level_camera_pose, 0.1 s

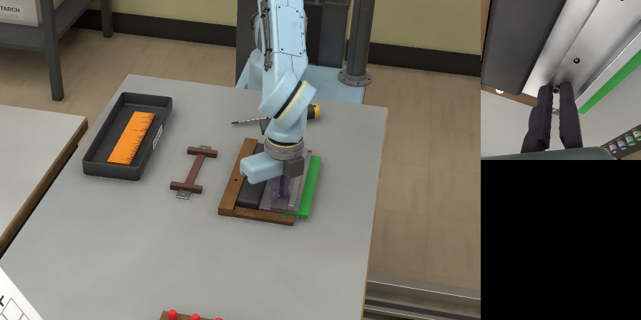R 96 873 1151, 0 100 0, 87 0 50, 9. Camera 903, 1 57 82, 100 -3 0
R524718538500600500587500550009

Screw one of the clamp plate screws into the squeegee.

R524718537500600500599500510008
